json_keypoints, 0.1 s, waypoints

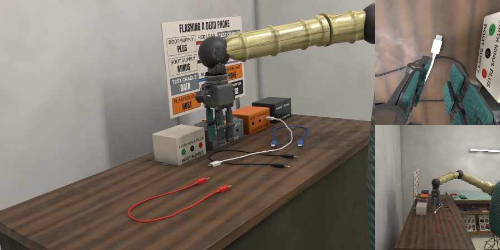R 717 -145 80, 0 -1 -100, 98 -18 0, 32. Base. Camera -106 685 400, 74 -63 -24, -67 -74 -8
{"arm": {"points": [716.8, -143.1, 200.1, 691.2, -140.2, 80.1, 742.4, -149.4, 80.1]}, "base": [0.0, 0.0, 0.000]}

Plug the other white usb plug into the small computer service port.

{"arm": {"points": [713.5, -130.2, 198.8, 687.6, -128.5, 78.8, 739.2, -135.1, 78.8]}, "base": [0.7, 0.0, 0.000]}
